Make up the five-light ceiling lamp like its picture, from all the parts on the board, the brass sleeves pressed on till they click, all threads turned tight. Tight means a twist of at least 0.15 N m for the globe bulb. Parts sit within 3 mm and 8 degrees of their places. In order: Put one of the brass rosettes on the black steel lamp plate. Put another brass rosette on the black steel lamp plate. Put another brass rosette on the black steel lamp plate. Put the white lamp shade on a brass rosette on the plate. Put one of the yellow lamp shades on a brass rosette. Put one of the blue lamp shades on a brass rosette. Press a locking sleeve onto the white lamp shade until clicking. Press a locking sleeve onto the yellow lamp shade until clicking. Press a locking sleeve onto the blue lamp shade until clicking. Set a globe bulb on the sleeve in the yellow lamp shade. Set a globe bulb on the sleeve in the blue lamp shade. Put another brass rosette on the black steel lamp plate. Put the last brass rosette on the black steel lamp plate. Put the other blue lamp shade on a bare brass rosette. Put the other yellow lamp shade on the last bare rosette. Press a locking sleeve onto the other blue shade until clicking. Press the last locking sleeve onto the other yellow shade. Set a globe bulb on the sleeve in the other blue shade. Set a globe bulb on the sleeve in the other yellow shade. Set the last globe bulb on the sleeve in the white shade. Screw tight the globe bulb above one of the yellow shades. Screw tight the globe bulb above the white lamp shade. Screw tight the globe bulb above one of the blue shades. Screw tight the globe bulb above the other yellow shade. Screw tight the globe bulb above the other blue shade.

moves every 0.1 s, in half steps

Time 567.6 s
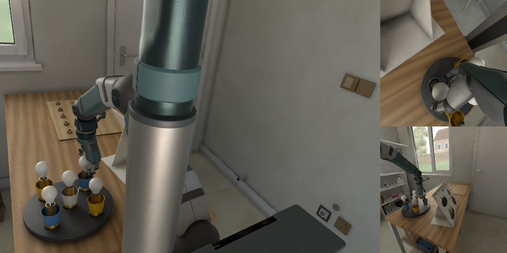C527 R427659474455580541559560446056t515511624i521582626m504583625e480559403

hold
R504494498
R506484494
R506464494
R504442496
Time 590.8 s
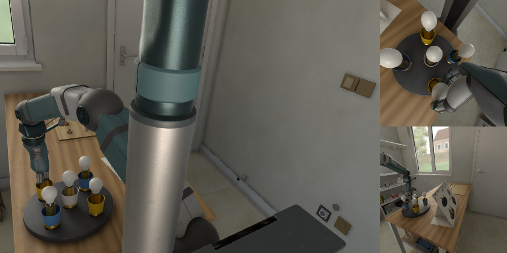C527 R397658455470580552540560431053t515513624i522580625m504581625e463567395

R506500504500444500500
R502500502500470500500
R500500500500488500500
R500500500
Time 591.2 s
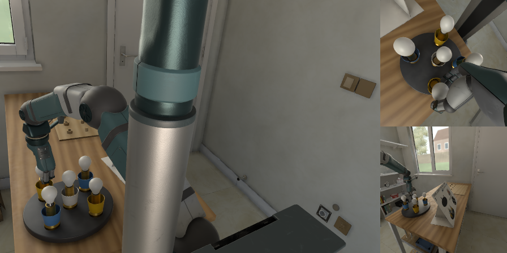C527 R397658455460580545553560440053t515513624i522580625m504581625e464565395

hold
hold
Rt500506500i500495500m500495500
hold
Ri500495500
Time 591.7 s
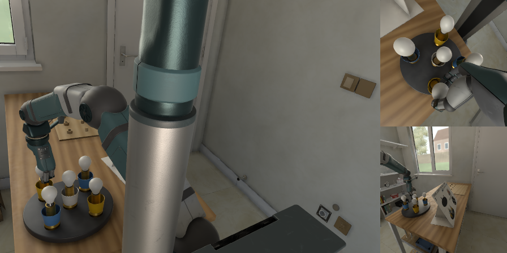C527 R397658455460580545553560440044t515517624i522576625m504576625e465565395

Rt500499500i500495500m500496500
Ri500495500m500496500
Ri500495500m500496500
Ri500501500m500496500
Rm500496500
Rt500502500i499498500m501500500
Rt500507499i499494499m500499499
Rt501512499i499491499m500497499
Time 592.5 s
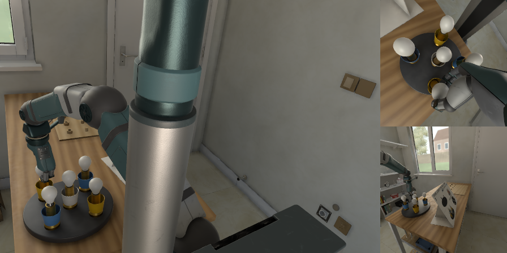C527 R397658455460580545553560440040t515517624i521573625m504572625e465565395

Rt501513498i500490498m500496499
R500500500500508500500t501511498i500491498
R498500500500520500500t500507499i500493498m500497499
R496500498500542500500
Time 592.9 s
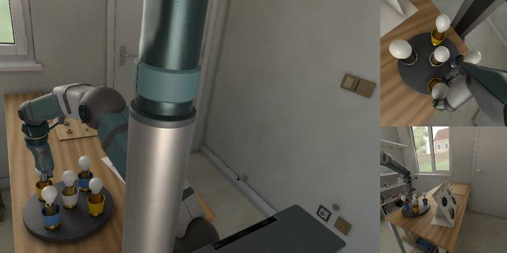C527 R397658455466580549547560435039t514518624i521572625m504572625e464566395

R494502496500570500500t501509499i499493499
R490502495500592500500t502508499
R488502497500604500500
R488502499502610500500
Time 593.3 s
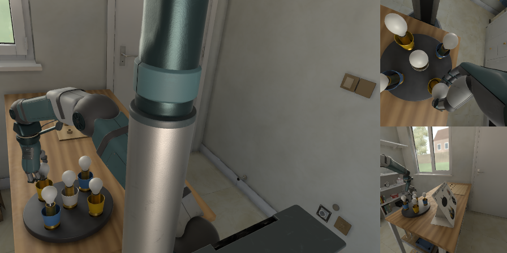C527 R397658455505580560495560420039t514518624i521572625m504571625e460571396

R488502503502612500500t502510499i500492499
R488502505500614500500t502512498i500492498
R490502507500612500500i500491498m501496499
R491502510502612500500
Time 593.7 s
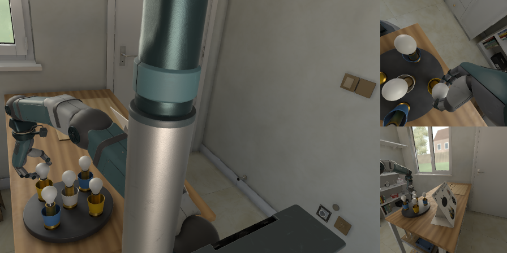C527 R396659455548580537438560450039t514518624i521571625m504571625e456582399

R493502512502612500500
R497502514502614500500
R499502514502614500500
R503500512500612500500
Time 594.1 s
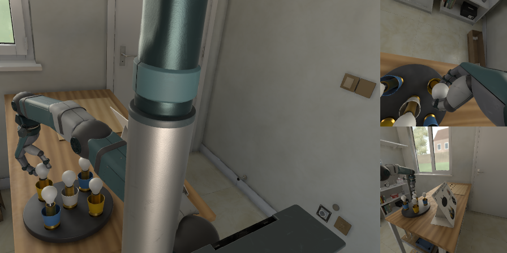C527 R395659456559580489422560514039t514518624i522571625m504571625e456592404

R505500512500612500500
R507502510500612500500
R510502509500614500500
R512502509500614500500t503511499i499493499m500497500
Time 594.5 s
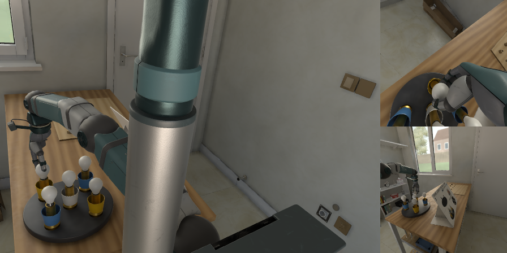C527 R396659456532580449458560568039t514518624i522571625m504571625e459589406

R512500505500612500500t503512498i499492498
R514500501500612500500t503511499i499493499
R514502499500612500500t503512498i499492498
R512502497500612500500
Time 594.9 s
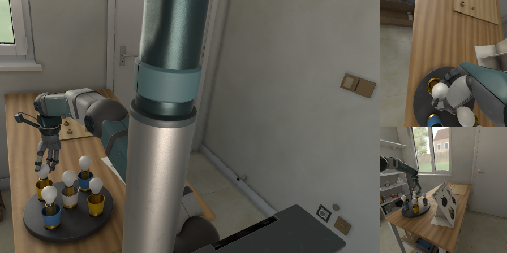C527 R397659457483580442522560577039t515518624i521571625m504571625e464577405

R512502495500614498500
R510502493498614498500
R509502490500612500500
R507502488500612500500
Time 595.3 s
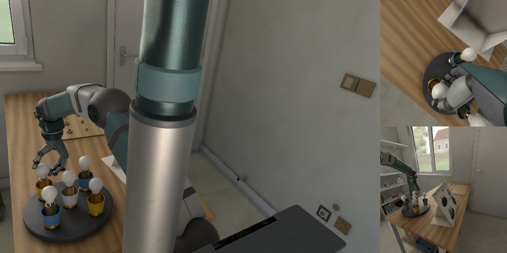C527 R397659456446580474572560535039t516518624i521571625m504571625e467568401

R503502486500614498500
R501500488498608498500
R499502488500600500500
R496502492500582500500
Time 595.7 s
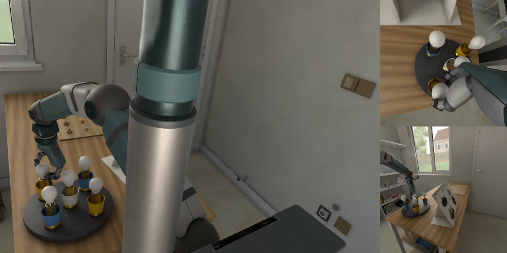C527 R398659455443580519576560476039t516518624i521571625m504571625e467565397

R496500494500556500500
R498502498500532500500t500510499i500493499
Rt500512498
Ri500492499
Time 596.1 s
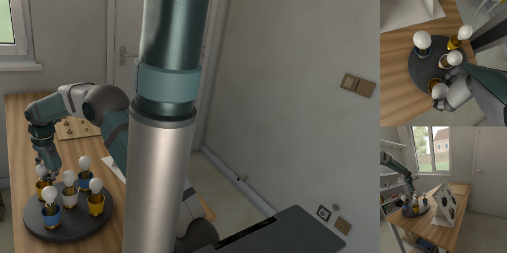C527 R398659455448580530569560460039t515517624i521571625m504571625e466565396

Rt501513498
R498500502500500500500
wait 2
Rt501506499i500496499m500498499
Rt500499500i500499500m500499500
Rt500498500i500502500m500502500
Rt500496500i500504500m500504500
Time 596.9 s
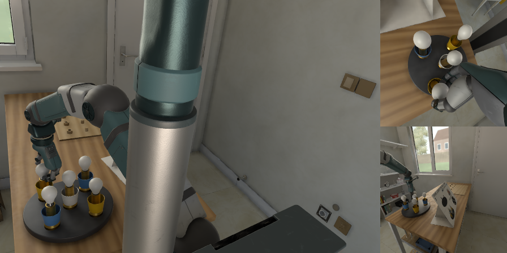C527 R397659455448580530570560460042t515516624i522573626m504572625e466565396

Rt500494500i500508500m500509500
Rt500496500i500508500m500509500
Rt500499500i499505500m500505500
Rt500501500i499501500
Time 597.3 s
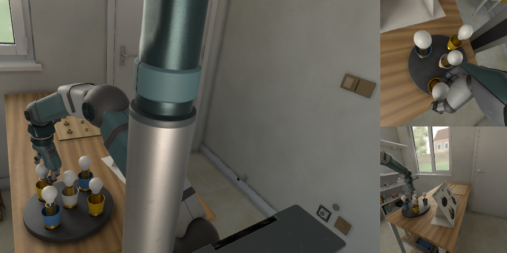C527 R397659456448580530569560460054t515512624i521581626m504581625e466565396

R502500500500492500500
R502498502500480500500i500499500
R502498504500456500500
R502498508500428500500
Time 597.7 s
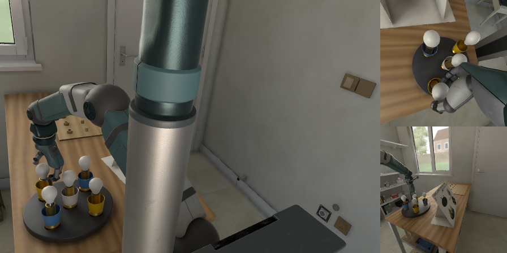C527 R397659456442580516577560478053t515513624i521580626m504581625e466565397

R501500512500406500500
R499500512500392500500
R497500512500386500500
R493500512500386500500
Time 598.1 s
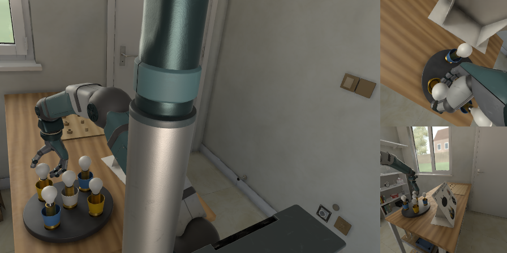C527 R397659456448580470570560540053t515513624i521580626m504581625e467567400

R491500510500390500500
R490500505500396500500
R492500504500414502500
R496500502500442502500
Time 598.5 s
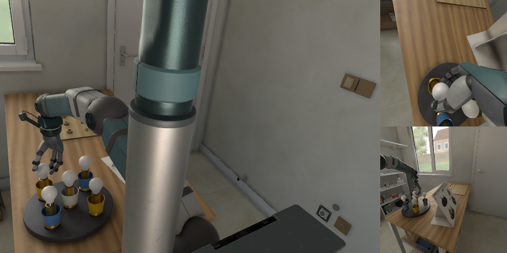C527 R396659457479580443528560575053t515513624i521580626m504581625e465575404

R498500502500468500500
R498500500500488500500
hold
hold
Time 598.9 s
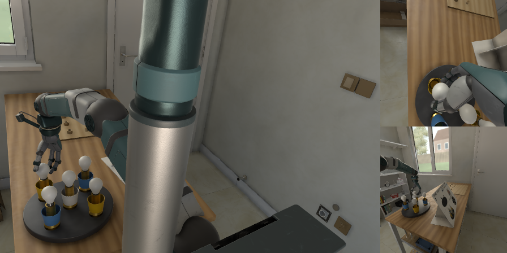C527 R396659457484580442521560577053t515513624i521580626m504581625e464577405

hold
Rt500505500i500495500m500495500
hold
Rt500505500i500495500m500495500
Rt500504500i500494500m500495500
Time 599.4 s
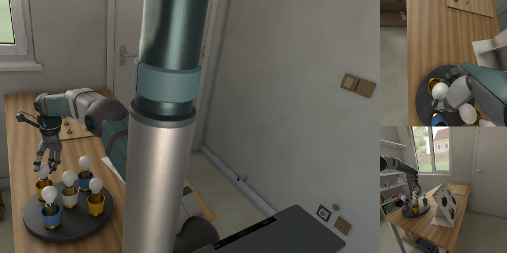C527 R396659457484580442522560577042t515517624i521574626m504575625e464576405

Rt500499500i500494500m500495500
Ri500499500m500495500
Rt500503500i500497499m500499500
Rt501513498i500493498m500498499
Rt502521496i500487497m500496498
Rt502522496i499486497m500494498
R502500500500506500500i499485497m500493498
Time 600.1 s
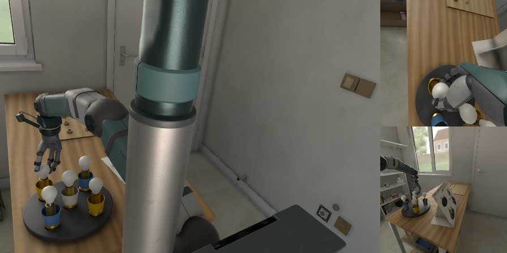C527 R396659457484580442522560577038t515519624i521572625m504572625e464576405

R504500500500520500500
R506502498500544500500
R508502496500572500500t502521495
R510502493500594500500
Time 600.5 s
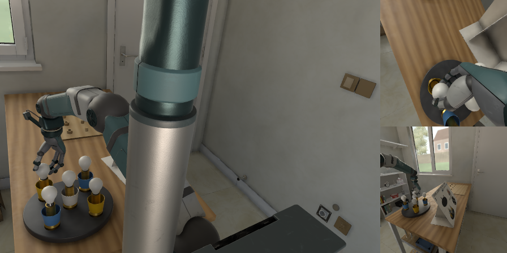C527 R397659457462580453550560562038t515519624i521572625m504572625e466572403

R509502490500608498500
R509502488498614498500
R507502486500614498500
R503502486500612500500
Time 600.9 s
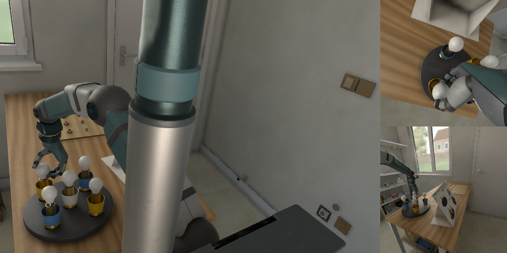C527 R397659456440580496580560505037t511519624i522571625m504572625e467566399

R501502486500604498500t507521496
R499500488498586498500t509522496
R498500494500560498500t512522496
R498500500500534500500
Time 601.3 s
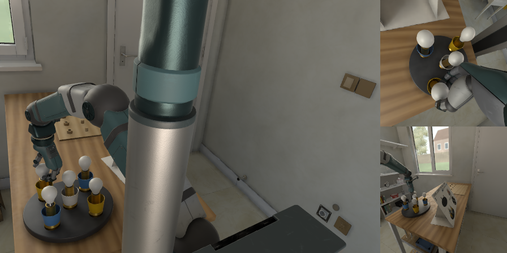C527 R397659455447580528571560463035t507520623i522571625m504570624e466565396

R500502502t515521495m500497499
hold
R500502502500502500500t517522495
hold
Rt519522495i497486496m500497500
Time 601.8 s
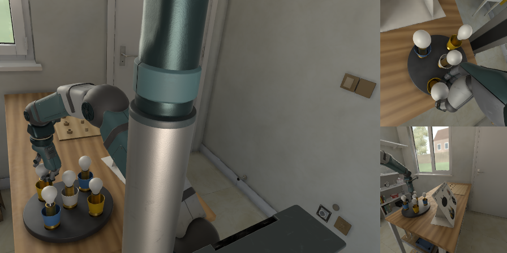C527 R397659455448580529570560461035t508520623i522571625m504569624e466565396

Rt509511499i498493498m500499500
R502500506t498500500i501500500m500501500
Rt498498500i501502500m500503500
Rt499496500i501504500m500505500
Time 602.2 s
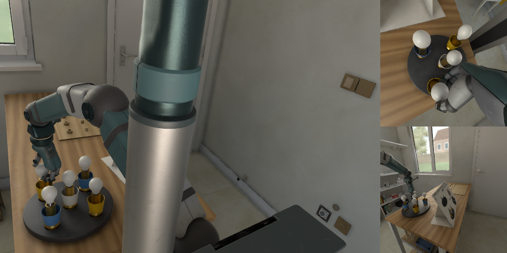C527 R397659455448580529570560460040t506517624i522573625m504571624e466565396

Rt503491500i500511500m500511500
Rt507491500m500510501
Rt507495501i499506500
Rt505500501m500503501
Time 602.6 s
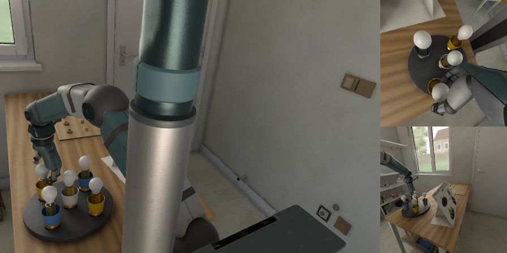C527 R398659455448580530570560460058t513509624i522583625m504581625e466565396

hold
Rt502502500
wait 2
R504494498
R508484496
R508466496
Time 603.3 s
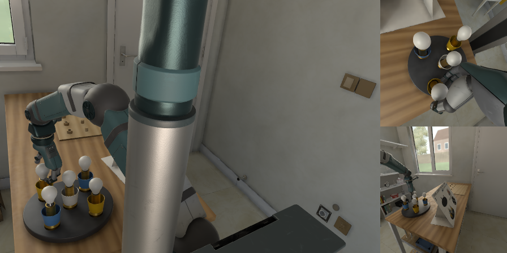C527 R398658455448580529570560460056t515512624i522583625m504582625e466564396

R504444498
R502438498500488500500
R504448494500464500500
R508464492500434500500
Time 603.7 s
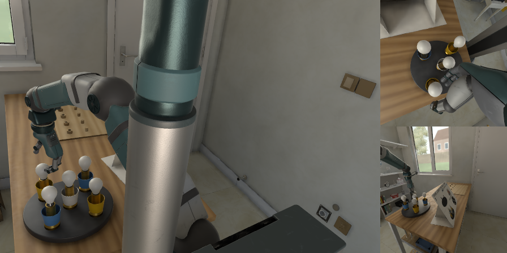C527 R399646454445580523574560469056t515512624i522583625m504582625e470559393

R511484491500408500500
R511496489500394500500
R509498488500388500500
R509498488500388500500
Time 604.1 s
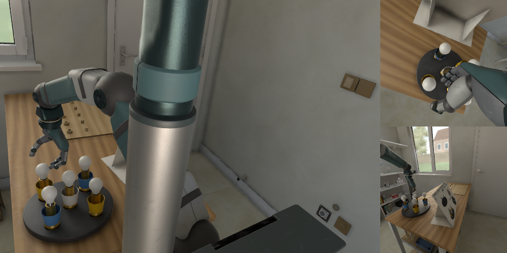C527 R401644450443580480575560527056t515512624i522583625m504582625e473556393

R507498488500388500500
R505498486500388500500
R505496486500388500500
R503494484500388500500
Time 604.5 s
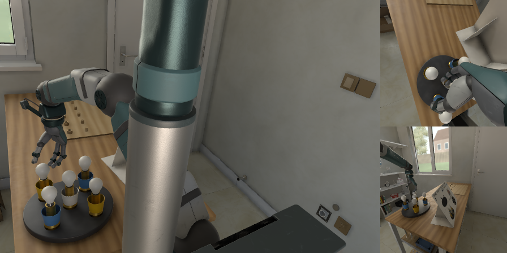C527 R404643446477580444531560574056t515512624i522583625m504582625e473557395

R503496482500388500500
R501496480500386500500
R503496480500388500500
R503496478500388500500
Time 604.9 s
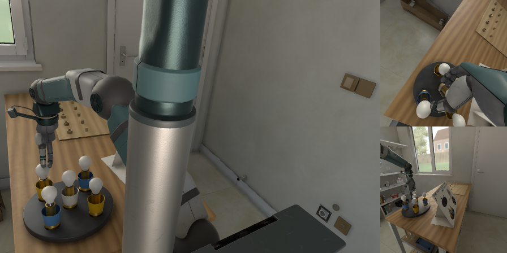C527 R406642442526580446466560572056t515512624i522583625m504582625e470559395

R505494476500388500500
R505494474500388500500
R507494472500388500500
R509494472498388500500
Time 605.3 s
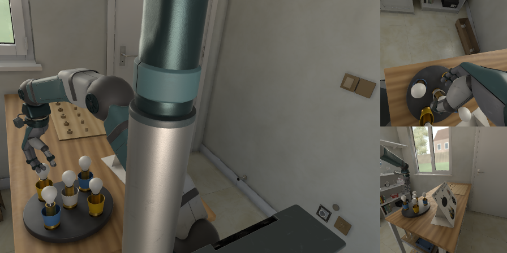C527 R408641438557580482424560523056t515512624i522583625m504582625e469558391

R511492473500388500500
R513494473500388500500
R517492473498388500500
R517492475498388498500
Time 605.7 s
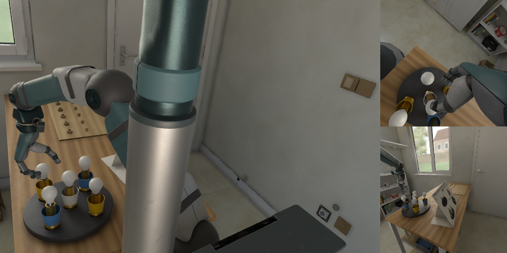C527 R411640434552580531431560459056t515512624i522583625m504582625e471552385

R519494475498388500500
R519494475500388500500
R521494477500388500500
R521494479500390500500
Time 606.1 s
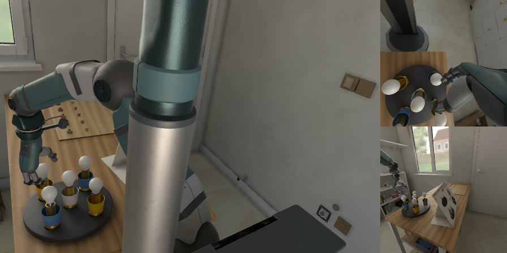C527 R414639430512580559484560422056t515512624i522583625m504582625e478545378

R521494481498390498500
R521496483498392498500
R517500487500400500500
R513506489500422500500
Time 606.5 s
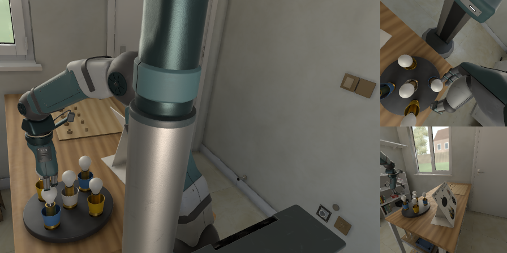C527 R416638426466580550545560434056t515512624i522583625m504582625e485539374

R509512490500452500500
R504512494500478500500
hold
R500500500
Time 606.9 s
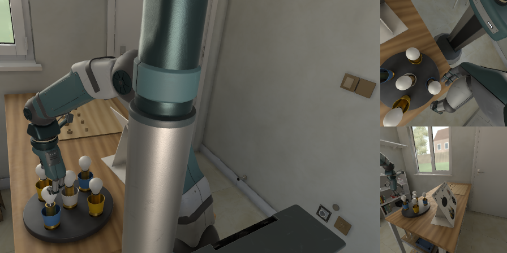C527 R417640424456580541558560446056t515512624i522583625m504582625e486538373

hold
hold
R500510500t500503500i499498500m500499500
R500522502500498500500t500508500i499495500m501497500
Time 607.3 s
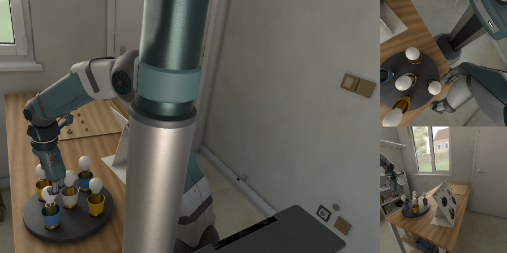C527 R417641424456580541558560445054t515513624i521582625m504581625e486539374

R500538502t500503500i500498500m501499500
R502550500t500499500
R502554500i500501500
R500552500
